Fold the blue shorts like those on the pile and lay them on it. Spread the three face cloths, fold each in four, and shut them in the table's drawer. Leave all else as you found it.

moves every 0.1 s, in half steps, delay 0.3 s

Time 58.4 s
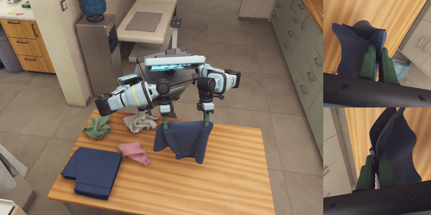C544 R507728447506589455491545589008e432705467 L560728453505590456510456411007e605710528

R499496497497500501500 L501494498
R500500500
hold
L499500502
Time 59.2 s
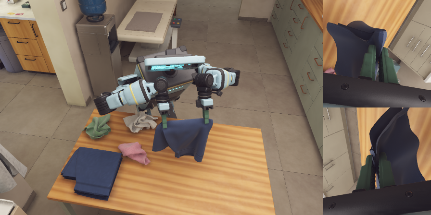C544 R506724444507587450487550586008e431704468 L559724452508587451513450414007e603707529

B497483458
B496479448
B495476440
B495474433
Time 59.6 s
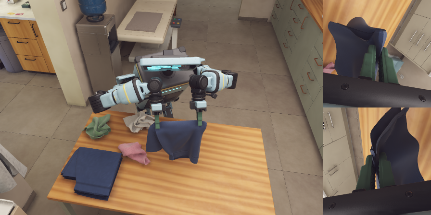C544 R494724443503587450493550586008e422704470 L547724447504587451508451413007e598707523

B495472428
B494471426
B493471425
B494472426
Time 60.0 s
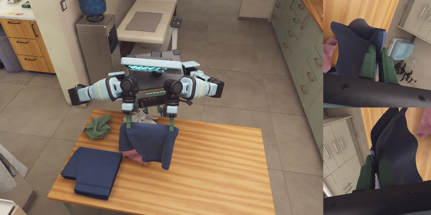C544 R461724444495587450507550586008e393704484 L514724439496587451493451413007e575707504

B495473430
B495475435
B495478443
B496481453
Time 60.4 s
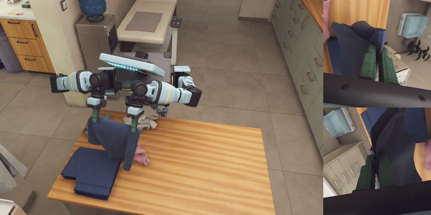C544 R417724453485587452526550582008e360704508 L468724437485587453474451417007e542707486

B498485463
B499491475
B499496488
hold
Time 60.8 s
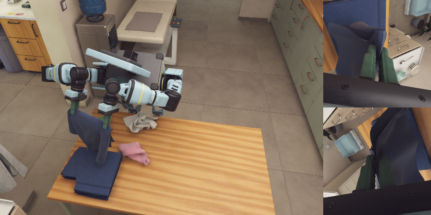C544 R383724470476586456542550576008e339704532 L429724444477587456459450424007e514707478

hold
hold
L498500499500502500500
hold
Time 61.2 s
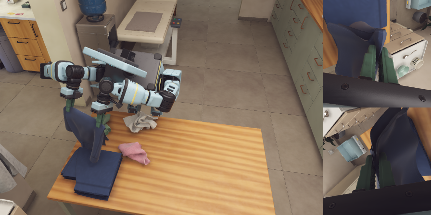C544 R378724473474586457544550575008e334704539 L423724446475587457456450425007e506707477

hold
hold
hold
hold
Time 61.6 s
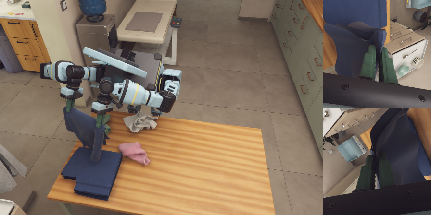C544 R378724473474587457544550575008e334704539 L423724445475587457456450425007e507707477

hold
hold
hold
hold
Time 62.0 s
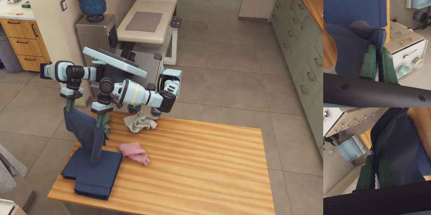C544 R378724473474587457544550575008e334704539 L423724445475587457456450425007e507708477

hold
hold
hold
hold
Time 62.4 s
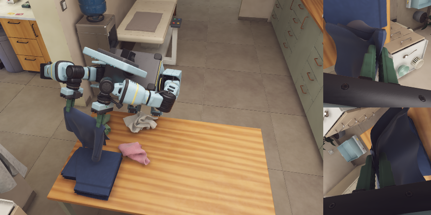C544 R378724473474587457544550575008e334704539 L423724445475587457456450425007e507707477

hold
hold
hold
hold
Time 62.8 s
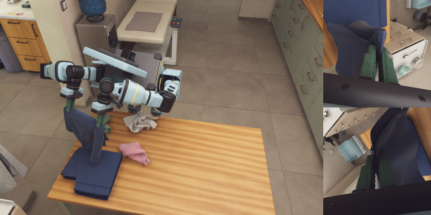C544 R378724473474587457544550575008e334704539 L423724445475587457456450425007e507707477

hold
hold
hold
hold
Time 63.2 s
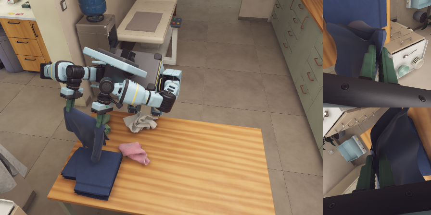C544 R378724473474587457544550575008e334704539 L423724445475587457456450425007e507707477

hold
hold
hold
hold
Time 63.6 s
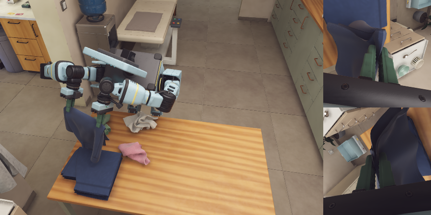C544 R378724473474587457544550575008e334704539 L423724445475587457456450425007e507707477

hold
R499500488497498501500 L502500492497498501500
R499498475 L505498482
R499498459495496502500 L506498471495496502500
R499498450492492503500 L506498463492492503500
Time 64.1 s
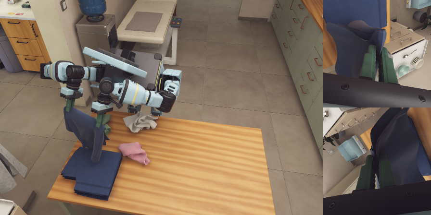C544 R378724473474587457544550575008e334704539 L423724445475587457456450425007e507707477

R498498447492492503500 L508498459492492503500
R497498445492492503500 L507496461492492503500
R497498445491492504500 L507496461491492504500
R498498447491492504500 L505496460491492504500
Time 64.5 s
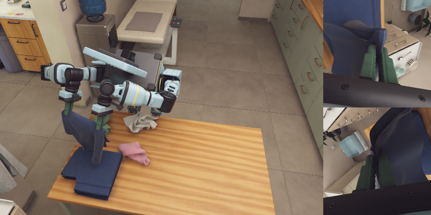C544 R377723466475585454541553574008e336705536 L424724441475585454459448426007e507708477

R498498447492492503500 L505498460492492503500
R495496448490492502500 L504498462492492503500
R495498448490494502500 L503498463492492503500
R495498448492494503500 L502496461492492503500
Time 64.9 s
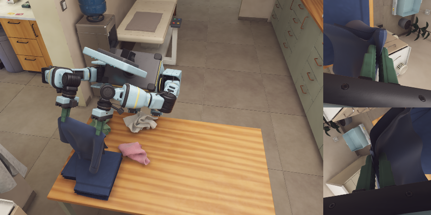C544 R377723452476581447534558574008e338707531 L426723431476581447466442426007e507708476

R495496448491492504500e514500487 L502496461492492503500
R495496448491492504500 L502498461491492504500
R495496448491492504500 L501496462491492504500
R495498448492492503500 L500496462492492503500
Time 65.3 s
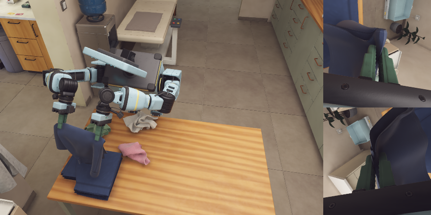C544 R376723442478578442530562572008e341708527 L426723423478578442471438427007e506709476

R494498450492492503500 L500498462492492503500
R493498449490492502500 L498498461491492504500
R494498450490492502500 L498498461492492503500
R494502450492494503500 L497500462492494503500
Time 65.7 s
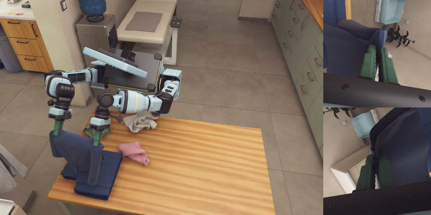C544 R375723429480574436523567570008e345709524 L426722413480574436477433430007e503710477

R494506450492494503500 L497506462490494502500
R493510452490494502500 L497512462490494502500
R492514451490494502500 L495514461492494503500
R492516451492494503500 L495516461492494503500
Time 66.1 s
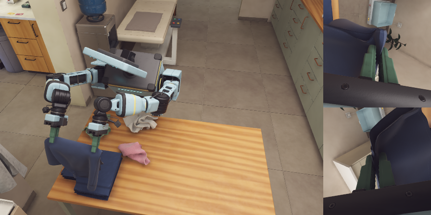C544 R374723419482570431518571568008e349711519 L426722406482570431482429432007e499711477

R493520453492496503500 L495518461493494501500
R492520455490496502500 L496520464493494501500
R492516462492496503500 L494516472493496501500
R493510474495496502500 L495510479495496502500
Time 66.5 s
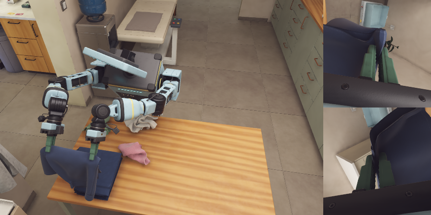C544 R372726407485566426513575564007e353715515 L425726396484565426486424436007e494713477

R497504487 L499502488
hold
L502498501497500501500
hold
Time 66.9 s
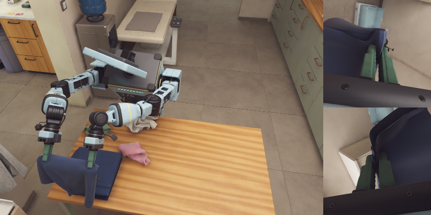C544 R371730398487562423510579561007e356718512 L423730389487562423489422439007e488716479

hold
L500500500
hold
hold
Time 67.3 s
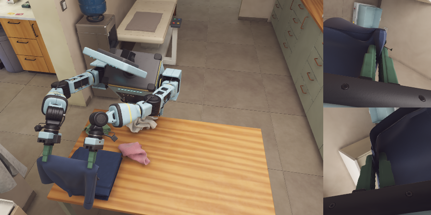C544 R371730398487562422510579561007e356718511 L424730389487561422490421440007e489716478

hold
hold
hold
hold
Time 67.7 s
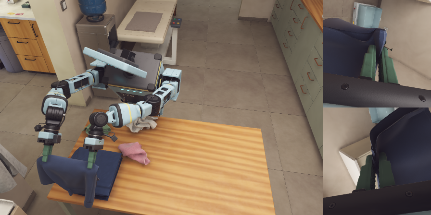C544 R371730398487562422510579561007e356718511 L423730389487561422490421440007e489716478

hold
hold
hold
hold
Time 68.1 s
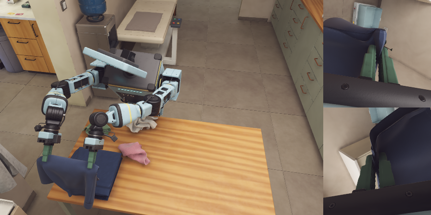C544 R371730398487562422510579561007e356718511 L423730389487561422490421439007e489716478

hold
hold
hold
hold
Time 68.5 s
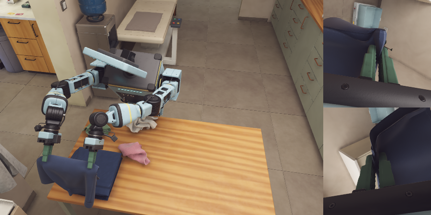C544 R371730398487562422510579561007e356718511 L423730389487561422490421439007e489716478

hold
hold
hold
hold
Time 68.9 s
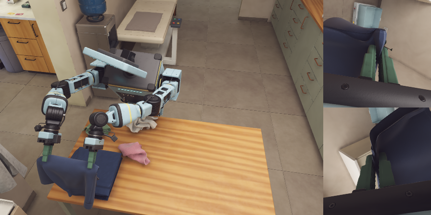C544 R371730398487562422510579561007e356718511 L423730389487561422490421439007e489716478

hold
hold
hold
hold
